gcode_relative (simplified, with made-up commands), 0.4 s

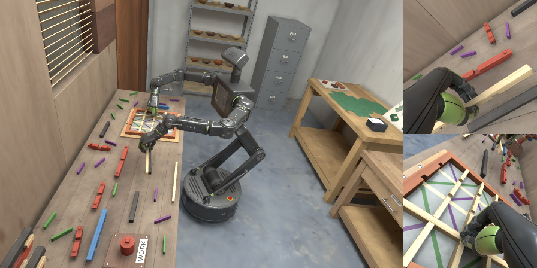R 506 -158 47, 1 1 -100, 35 94 1, 0, tips 15 42 124, 24 49 125, 6 49 125, -10 41 58, -21 40 53. L 655 315 109, 0 -1 -100, -98 20 0, 8, tips 15 -35 125, 24 -58 125, 6 -58 125, -10 -43 56, -22 -42 51. Base. Camera 901 1420 984, -37 -75 -54, -92 35 14

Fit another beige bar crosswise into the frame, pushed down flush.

T1 G91 G1 X0.0 Y0.0 Z-5.0
T1 M100 (thumb) 1.2 6.7 -3.1
T1 M100 (index) -0.9 -3.4 -1.9
T1 M100 (middle) 0.2 -3.4 -1.6
T1 M100 (ring) -0.9 0.7 -0.7
T2 G91 G1 X-0.4 Y0.1 Z0.2 A0.0 B0.0 C0.0 S0.0
